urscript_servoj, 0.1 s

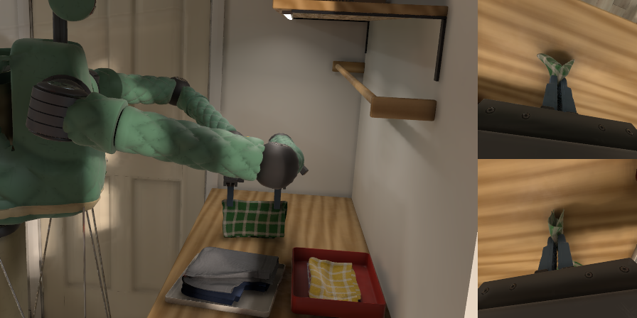R joints 78 13 -93 89 78 -84 -90, 749 156 924, 0 0 -100, -21 -98 0, 5. L joints 84 52 -103 126 75 -78 64, 591 190 925, 0 0 -100, 21 98 0, 4. Torso joints 753. Base. Camera 251 -1641 1529, 19 95 -23, 98 -18 5
servoj([1.3696, 0.2206, -1.6177, 1.5609, 1.3619, -1.4720, -1.5793]) # right
rq_move(244) # right
servoj([1.4590, 0.9155, -1.8000, 2.2028, 1.3129, -1.3562, 1.1127]) # left
rq_move(247) # left
set_torso([0.753])
set_base([0.000, 0.000, 0.0000])

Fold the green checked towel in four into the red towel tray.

servoj([1.3713, 0.2205, -1.6160, 1.5606, 1.3637, -1.4746, -1.5756]) # right
rq_move(241) # right
servoj([1.4624, 0.9143, -1.7996, 2.2036, 1.3152, -1.3613, 1.1097]) # left
rq_move(241) # left
set_base([0.000, 0.000, -0.0003])
